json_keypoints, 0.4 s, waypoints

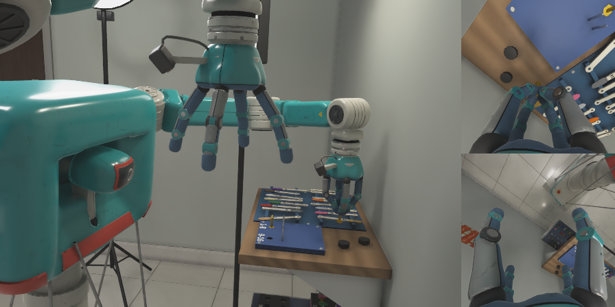R 405 -141 257, 0 0 -100, 0 100 0, 126, tips 0 -73 123, 72 0 123, 0 72 123, -72 0 123. L 545 272 56, 1 0 -100, -97 -23 -1, 0, tips 0 6 122, 7 0 123, 0 -7 123, -6 0 123. Base. Camera 546 -604 355, -28 94 -21, 96 29 3
{"right": {"points": [405.2, -140.9, 377.1, 404.8, -213.9, 257.1, 404.8, -67.8, 257.1], "thumb": [0.0, -72.6, 123.2], "index": [72.4, 0.0, 123.3], "middle": [0.0, 72.4, 123.3], "ring": [-72.4, 0.0, 123.3]}, "left": {"points": [544.2, 272.4, 175.6, 535.7, 270.2, 55.5, 555.2, 274.7, 55.7], "thumb": [0.0, 5.6, 122.4], "index": [7.0, 0.0, 123.1], "middle": [0.0, -7.4, 122.8], "ring": [-5.8, 0.0, 123.0]}, "base": [0.0, 0.0, 0.000]}

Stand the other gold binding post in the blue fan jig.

{"right": {"points": [405.0, -140.9, 377.3, 404.6, -213.9, 257.2, 404.6, -67.8, 257.3]}, "left": {"points": [491.8, 231.0, 199.8, 482.9, 231.7, 79.7, 502.8, 229.7, 79.8], "thumb": [0.0, -4.2, 116.1], "index": [-9.0, 0.0, 112.9], "middle": [0.0, 8.7, 111.9], "ring": [9.4, 0.0, 112.8]}}
